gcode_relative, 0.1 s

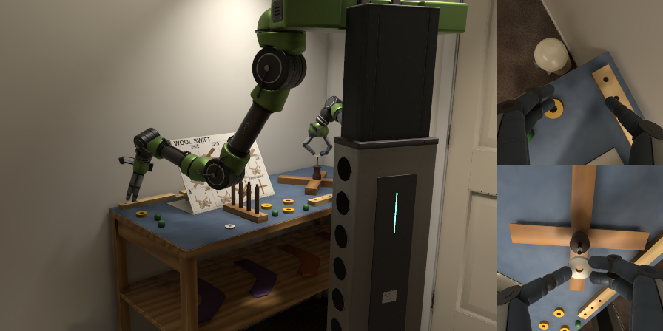R 706 -258 945, 0 0 -100, -47 -88 0, 21, tips 0 -19 128, 12 19 131, -12 19 130. L 602 581 873, 8 30 -95, 97 -25 1, 74, tips 0 46 145, 12 -45 147, -12 -45 146. Base. Camera -1122 770 1351, 91 -35 -21, -35 -94 0

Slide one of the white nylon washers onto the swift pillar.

T1 G91 G1 X0.0 Y0.0 Z0.0 A0.0 B0.0 C0.0 S6.4
T2 G91 G1 X4.6 Y3.2 Z-5.8 A-3.6 B-1.6 C6.4 S74.6
